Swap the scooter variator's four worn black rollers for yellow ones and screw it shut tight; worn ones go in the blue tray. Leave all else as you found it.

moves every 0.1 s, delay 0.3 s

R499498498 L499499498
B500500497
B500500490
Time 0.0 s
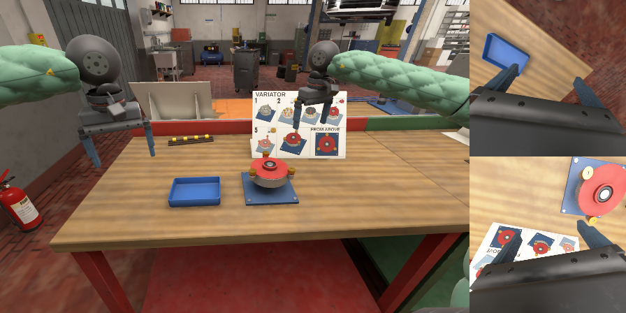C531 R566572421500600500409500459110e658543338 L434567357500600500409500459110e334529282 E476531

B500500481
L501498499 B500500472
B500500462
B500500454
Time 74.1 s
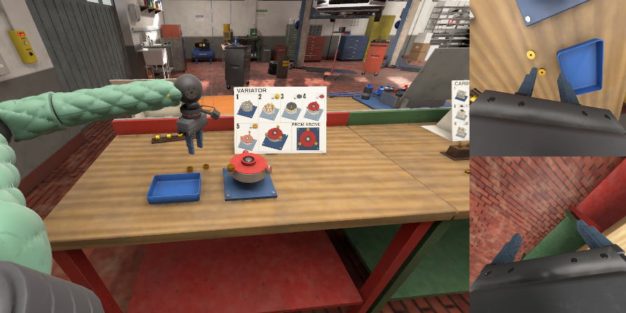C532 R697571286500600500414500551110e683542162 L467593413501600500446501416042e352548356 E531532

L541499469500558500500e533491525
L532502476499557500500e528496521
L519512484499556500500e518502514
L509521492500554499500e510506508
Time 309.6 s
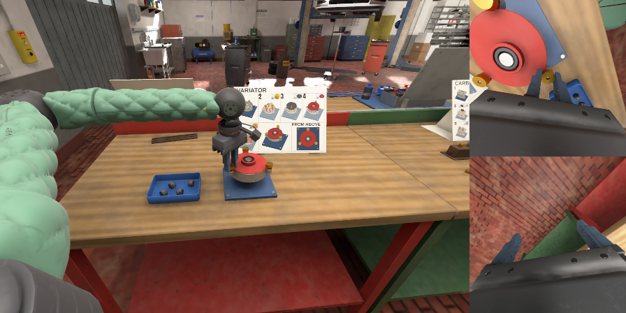C532 R697571286500600500414500551110e683542162 L496600392500600500425500434023e371545372 E531532

L499499499500553500500e505500503
L499499499500555500500
L499499499500553500500
L499499499500554500500e505499503
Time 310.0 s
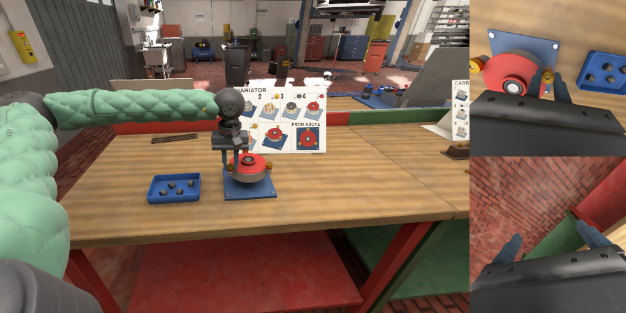C532 R696572286500600500414500551110e682542162 L496600392500600500400500509023e371545372 E531532

L499499499500548500510
L499499500500527500508
L499499500500508500500
hold
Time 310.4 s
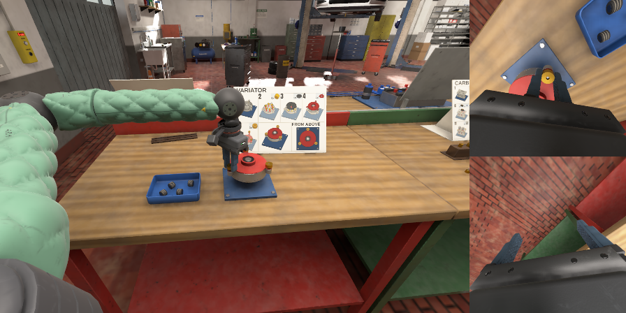C532 R696571285500600500414500551110e682542162 L496600392500600500437500578023e371545372 E531532

L499498499500493500500
L499498499500473500500
L499499499500454500500
L499499500500446500500e504498503
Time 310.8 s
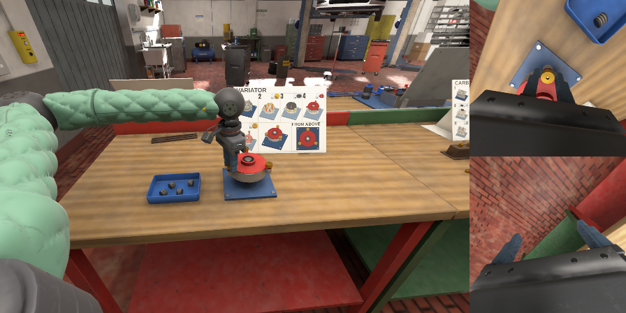C532 R696571286500600500414500551110e682542162 L496600392500600500450500586031e371545372 E531532

L499499500500446500500
L499499499500446500500
L498500499500447500500e505499503
L498499500500445500500
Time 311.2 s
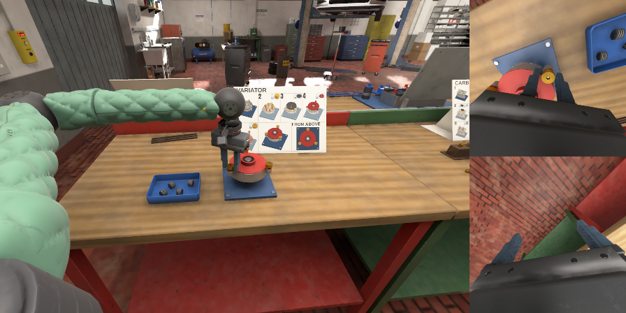C532 R696571285500600500414500551110e682542162 L496600392500600500406500535031e371545372 E531532

L499498500500447499500e503499502
L499499499500447499500
L499499499500446500500e505497503
L498499499500446500500
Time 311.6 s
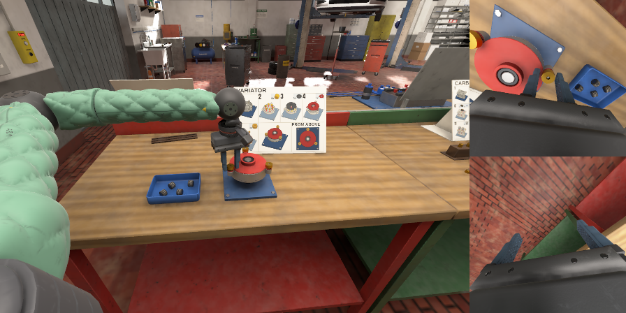C532 R696572285500600500414500551110e682542162 L496600392500600500410500456031e371545372 E531532

L499499500500447500500
L499499500500446500500e504498503
L499499499500446500500
L499498499500446500500
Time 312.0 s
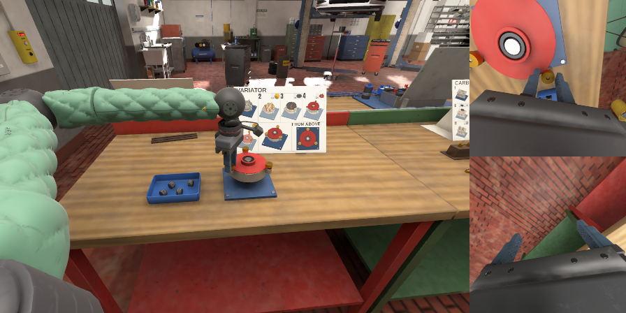C532 R696571286500600500414500551110e682542162 L496600392500600500470500405031e371544372 E531532

L499499499500445500500e504499503
L499499500500446500500
L498499500500446500500e503497502
L498500499500446500500
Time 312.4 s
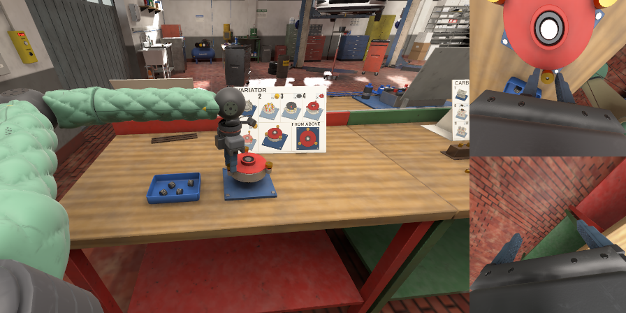C532 R696571285500600500414500551110e682542162 L496600392500600500549500413031e371544372 E531532

L499499499501446500500
L499498500501447500500e505497503
L499499500500446500500
L499499499500446500500
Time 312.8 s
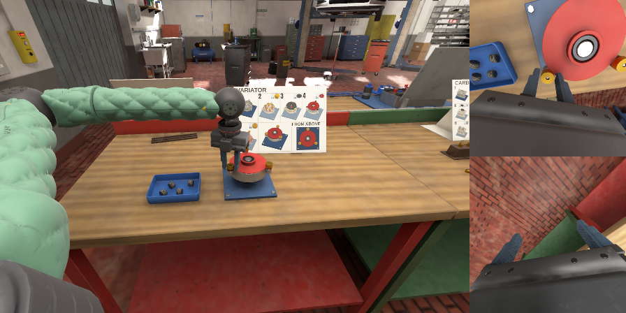C532 R696571285500600500414500551110e682542162 L496600392500600500597500476031e371543372 E531532

L499499499500446500500e504499503
L499498500500446500500
L499499500500447500469e504497503
L498500499500465500500
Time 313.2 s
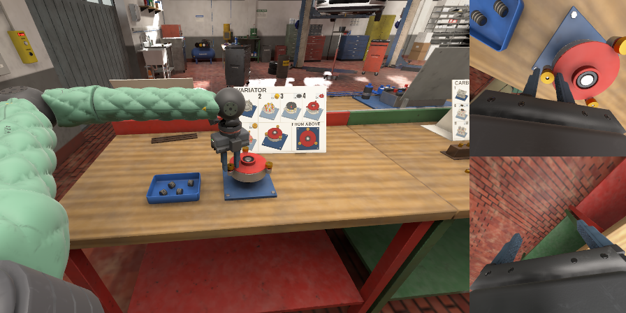C532 R696571285500600500414500551110e682542162 L496600392500600500584500554031e371543372 E531532

L498499499500487500500
hold
hold
hold
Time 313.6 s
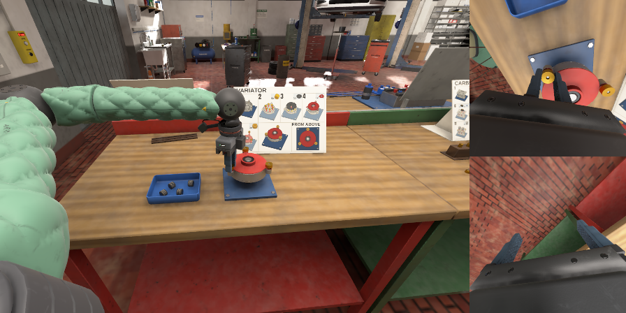C532 R696572286500600500414500551110e682542162 L496600392500600500536500593023e371542372 E531532

L499499500500523500500
L499499500500545500500
L499499500500553500500e504500503
L499499500500554500500
L499499500500554500500
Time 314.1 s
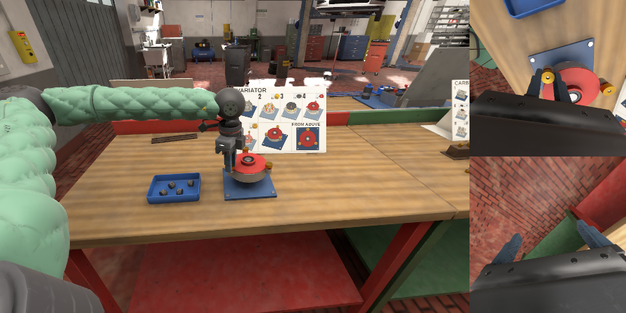C532 R696572286500600500414500551110e682542162 L496600392500600500548500588023e371542372 E531532

L499499500500554500500e504501503
L499499500500554500500
L499499500500554500500
L499499500500555500500e504500503
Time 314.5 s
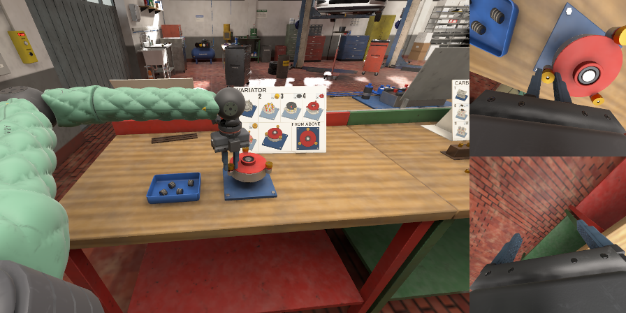C532 R696571286500600500414500551110e682542163 L496600392500600500593500536023e371543372 E531532

L500499500500555500500
L500499500500555500500
L500499500500553500500e504499503
L500499500500555500500
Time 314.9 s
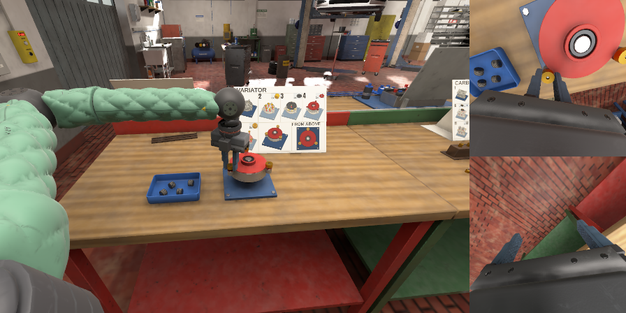C532 R696571286500600500414500551110e683542162 L496600392500600500586500448023e371543372 E531532

L500499500500555500500
L500499500500555500500
L500499500500554500500e506500504
L500499500500554500500
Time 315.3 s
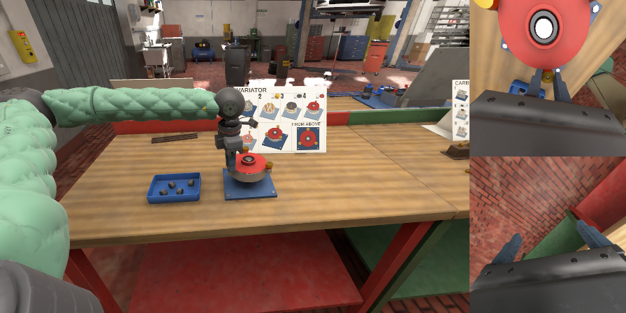C532 R697571286500600500414500551110e683542162 L496600392500600500531500405023e371543372 E531532

L500499499500555500500
L500499499500554500500e504501503
L500499499500554500500
L500499499500554500500
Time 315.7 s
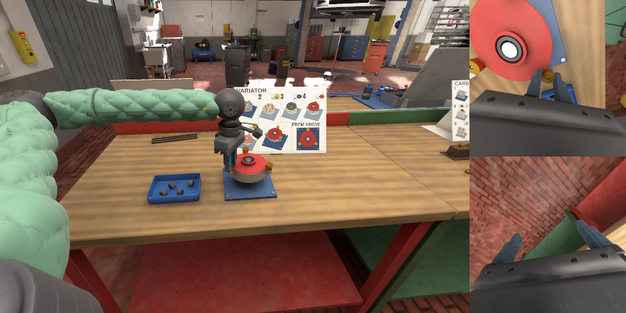C532 R696572286500600500414500551110e683542162 L496601392500600500451500413023e371545372 E531532

L500499499500555500500e504499503
L500499499500554500500
L499499499500555500500
L499499499500555500500e504502503
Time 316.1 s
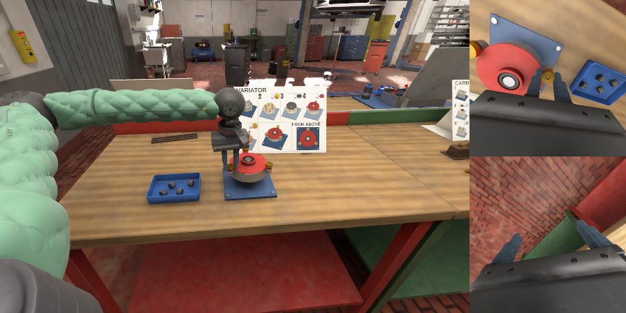C532 R696571286500600500414500551110e683542162 L496600392500600500401500487023e371546372 E531532

L499499499500554500510
L499499499500539500508
L499499499500517500500
L499499499500504500500
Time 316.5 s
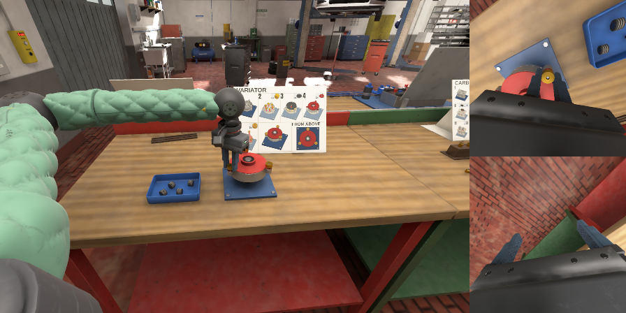C532 R696571286500600500414500551110e682542162 L496600392500600500423500563023e371546372 E531532

hold
L499499500500486500500
L499499500500464500500e505497503
L499499500500450500500
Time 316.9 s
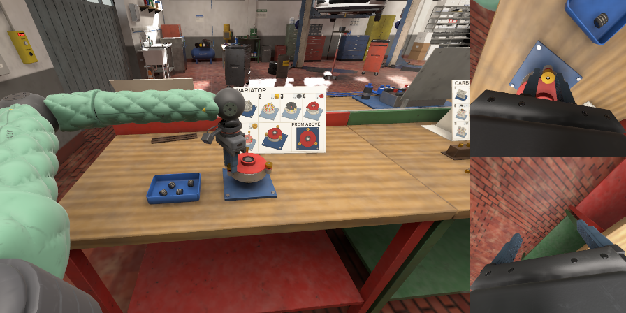C532 R696572285500600500414500551110e682542162 L496600392500600500450500586031e371546372 E531532

L498498499500446500500
L498498499500447500500e505498503
L499499500500447500500
L499499500500447499500e504497502
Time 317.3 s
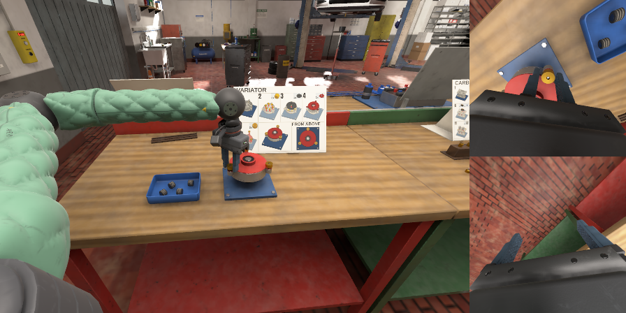C532 R696571285500600500414500551110e682542162 L496600392500600500416500555031e371545372 E531532

L499500499500447499500
L499498499500446500500
L499499499500447500500e504498503
L498500500500446500500
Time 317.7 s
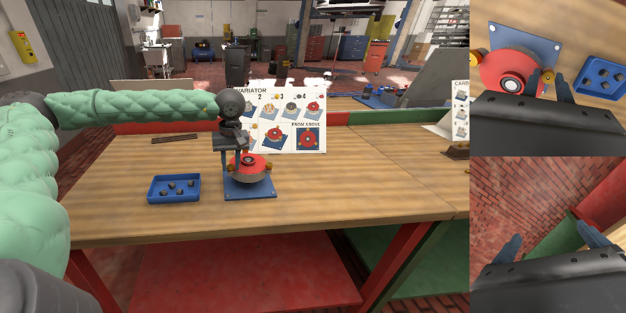C532 R696572285500600500414500551110e682542162 L496600392500600500403500477031e371545372 E531532

L498499500500446500500
L499498499500446500500e505497503
L499499499500447500500
L499499500500447500500
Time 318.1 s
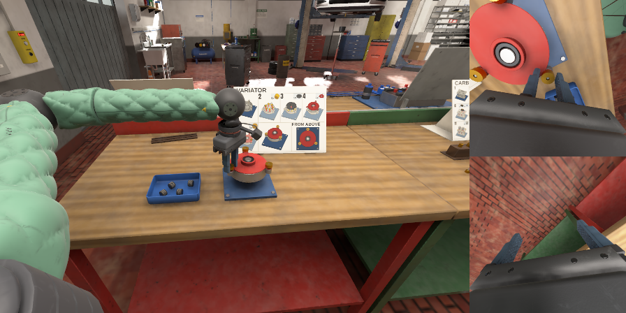C532 R696572286500600500414500551110e682542162 L496601392500600500450500413031e371544372 E531532

L499499499500446500500
L499498499501446500500e505497503
L499499500501447500500
L499499500500446500500
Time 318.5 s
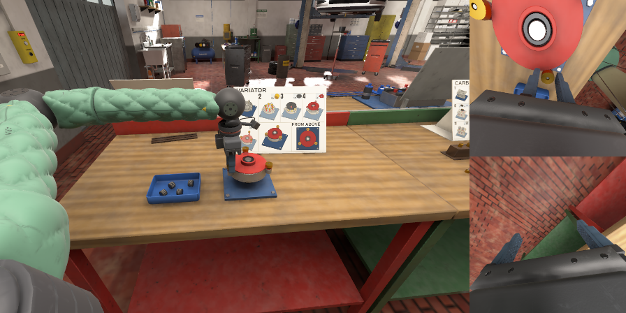C532 R696572285500600500414500551110e682542162 L496600392500600500519500402031e371544372 E531532

L498500499500446500500e503497502
L498499499500446500500
L499498499500447500500
L499499500500447500500e503499503
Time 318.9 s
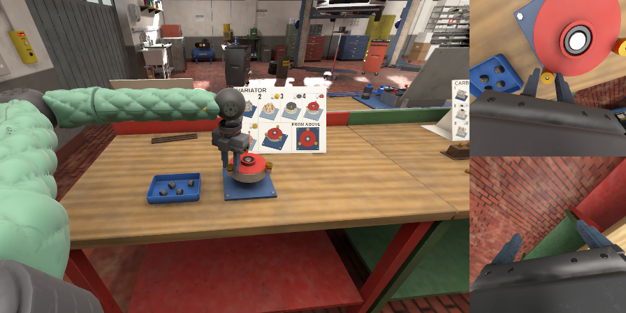C532 R696572285500600500414500551110e682542162 L496600392500600500590500456031e371544372 E531532

L499499500500447500500
L499499500500445500500
L499499499500446500500e505498503
L499499499500453500469
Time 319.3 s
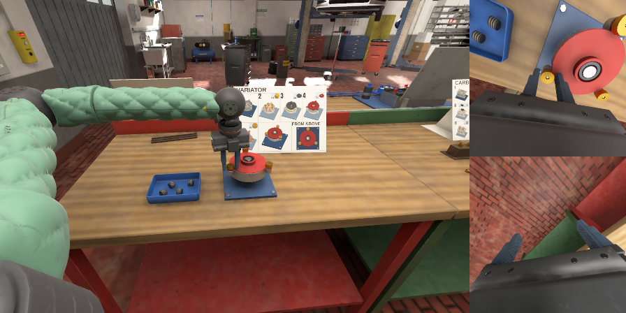C532 R696571285500600500414500551110e682542162 L496600392500600500594500534031e371543372 E531532

L499498499500473500500
L498499500500491500500
hold
L498499500500507500500
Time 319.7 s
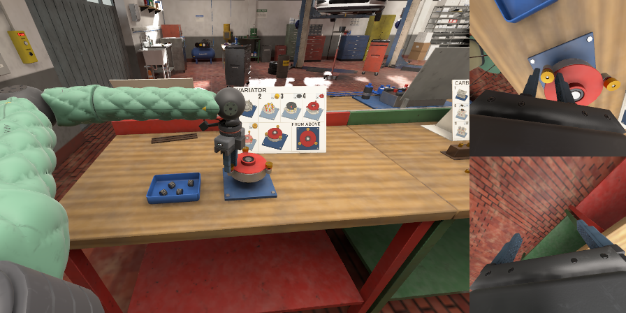C532 R696571285500600500414500551110e682542162 L496600392500600500543500590030e371542372 E531532

L499499500500528500500e503500503
L499499500500546500500
L499499500500553500500e503500503
L499499500500556500500
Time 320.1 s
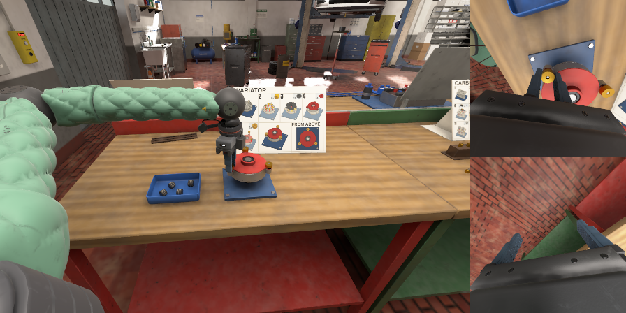C532 R696571286500600500414500551110e682542162 L496600392500600500536500593023e371542372 E531532

L499499500500554500500
L499499501500555499500e503500502
L499499501500555499500
L499499501500555500500
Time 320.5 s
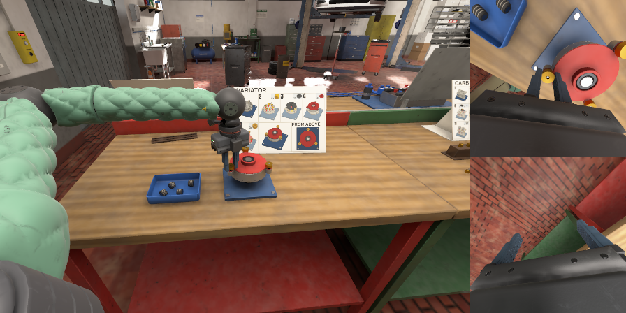C532 R696571286500600500414500551110e682542163 L496600392500600500591500542023e371543372 E531532

L499499501500554500500e503500503
L500499501500556499500
L500499500500555499500
L500499500500554499500e505501503
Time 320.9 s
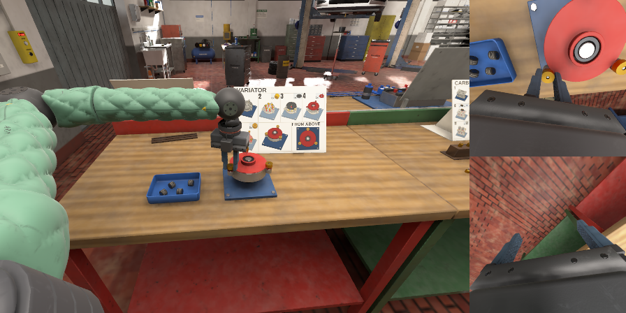C532 R697571286500600500414500551110e683542163 L496600392500600500593500462023e371543372 E531532

L500499500500555499500
L500499500500554499500
L500499500500555499500e505502503
L500499500500555499500
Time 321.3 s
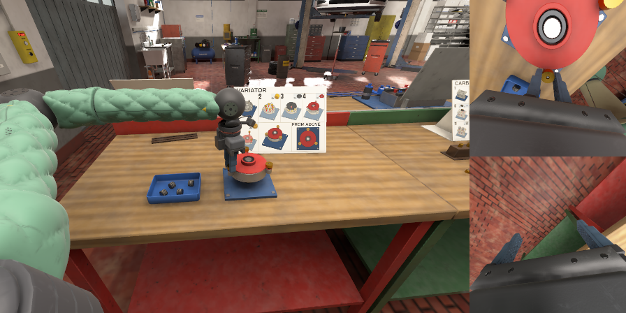C532 R697571286500600500414500551110e683542163 L496600392499600500535500406023e371544372 E531532

L500499499500556499500
L500499499499555500500e504499503
L500499499499555500500
L500499499500554500500
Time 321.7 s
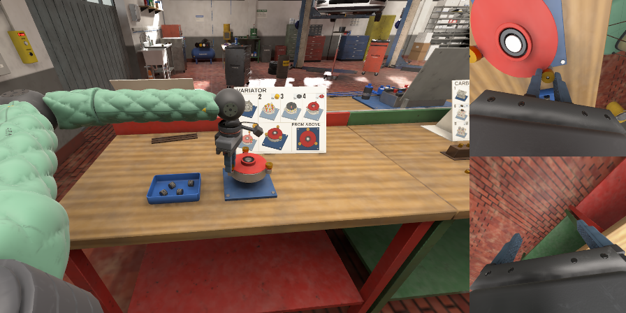C532 R696572286500600500414500551110e683542162 L496601392500600500456500410023e371545372 E531532

L500499499500554500500e503501503
L500499499500555500500
L500499499499554500500
L499499499499553500500e504501503
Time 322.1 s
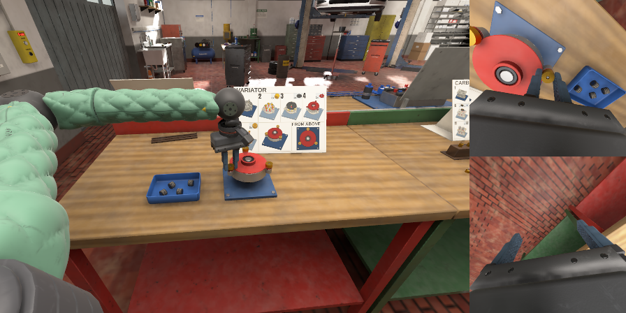C532 R696571286500600500414500551110e682542162 L496600392500600500404500471023e371545372 E531532

L499499499500550500500
L499499499500539500500
L499499499500527500500
L499499499500514499500
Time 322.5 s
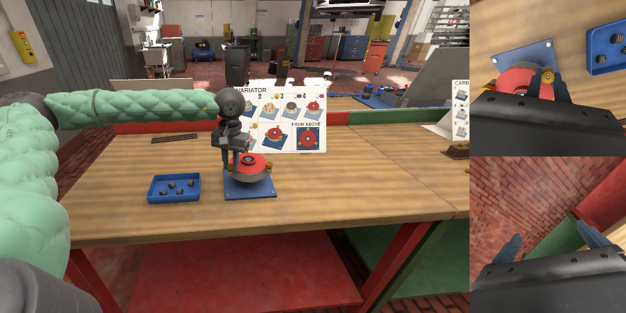C532 R696571285500600500414500551110e682542162 L496600392500600500413500548024e371545372 E531532

hold
hold
L499499499500513500500
L499499499500525500500e504499503
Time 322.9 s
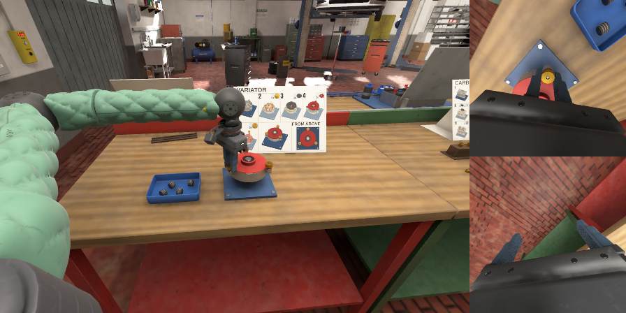C532 R696571285500600500414500551110e682542162 L496600392500600500440500580023e371546372 E531532

L499499500500519500500
hold
hold
hold
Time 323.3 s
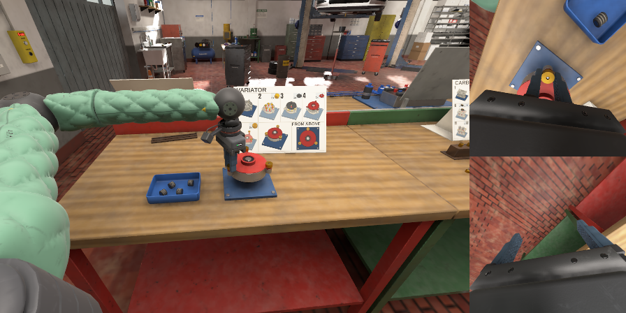C532 R696571285500600500414500551110e682542162 L496600392500600500455500589024e371546372 E531532

hold
L499499499500501500512
hold
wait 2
L499497500
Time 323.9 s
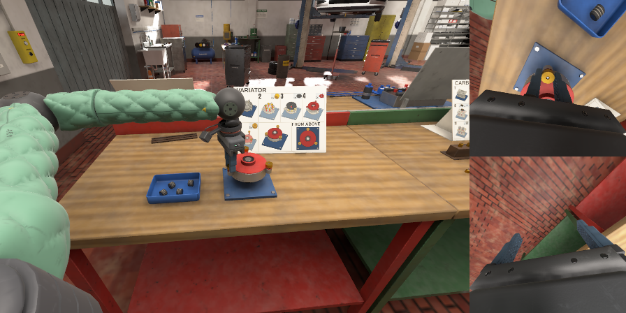C532 R696571286500600500414500551110e682542162 L496600392500600500461500592024e371546372 E531532

L499487500
L499475499500499500540
L504465497500491500540
L510460495500481500533e514483508
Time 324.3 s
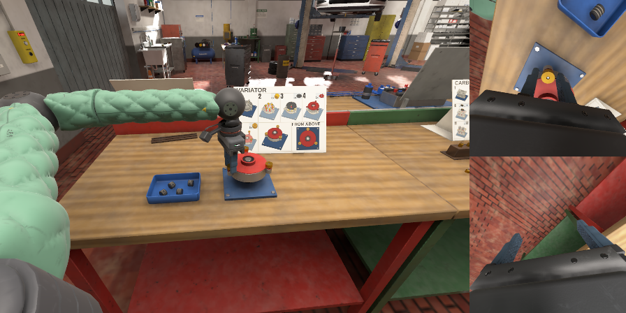C532 R696571285500600500414500551110e682542162 L496600392500600500461500592036e371546372 E531532

L519461492500467500500e522479512
L525466490500457500500e528480515
L526469489500455500500e531481515
L524471489500457500500e528482513
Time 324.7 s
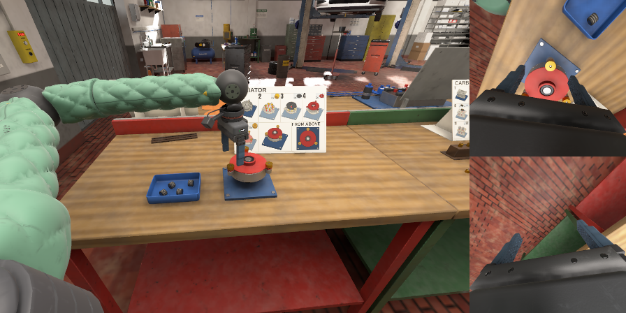C532 R696571285500600500414500551110e683542162 L498587391500600500449500586090e374541373 E531532

L517478492500467500500e522485509
L510485495500479499500
L504492497500489499500
L500497499500496500500
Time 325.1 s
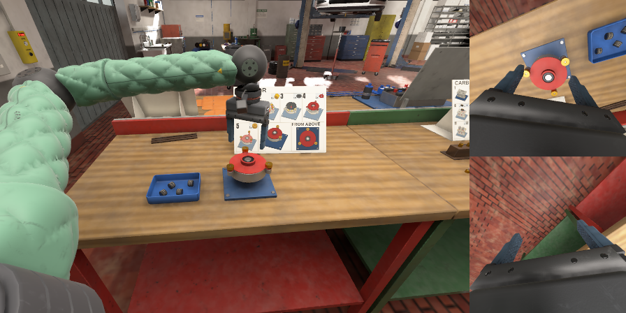C532 R696572286500600500414500551110e682542162 L508575387500600500410500544090e384532378 E531532

hold
hold
hold
hold
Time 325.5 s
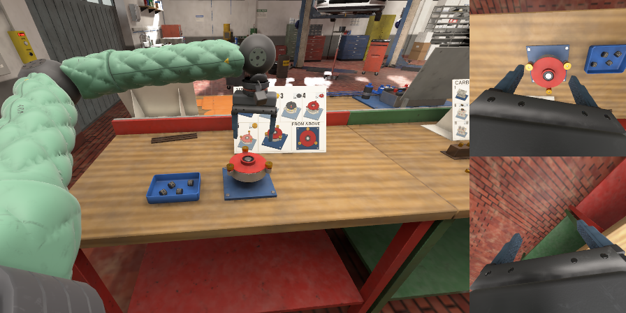C532 R696571285500600500414500551110e682542162 L513569385500600500401500517090e387529379 E531532

L498499499
L497499499
hold
hold
hold
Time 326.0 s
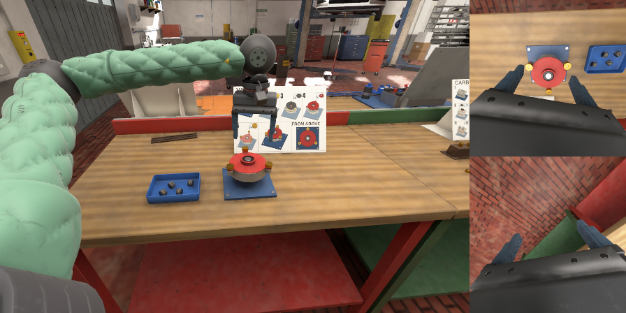C532 R696571285500600500414500551110e682542162 L513569385500600500401500517090e387529379 E531532

hold
hold
hold
hold
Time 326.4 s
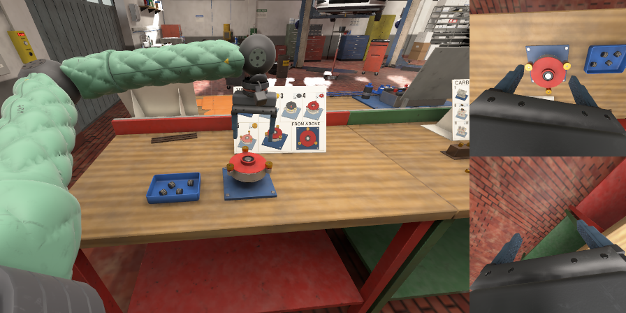C532 R696571285500600500414500551110e682542162 L512569385500600500401500517090e387529379 E531532

hold
hold
hold
hold
